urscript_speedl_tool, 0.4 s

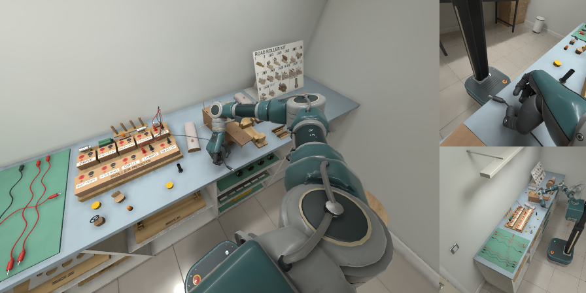R 21 566 362, 36 89 -27, -59 0 -80, 12, tips 17 27 107, 18 66 108, 7 43 74, -10 40 66, -21 39 60. Base. Head -36 52. Camera 1397, 0 79 62, 100 0 0

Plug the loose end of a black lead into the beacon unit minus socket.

speedl(in_tool([0.025, 0.015, 0.072, 0.00, 0.00, -0.02]), a=5)
rq_move(222)
set_thumb([0.000, 0.000, 0.000])
set_index([0.000, 0.000, 0.000])
set_middle([0.000, 0.000, 0.000])
set_ring([0.000, 0.000, 0.000])
set_little([0.000, 0.000, 0.000])
set_base([0.000, 0.000, 0.000])
set_head([0.00, 0.00])
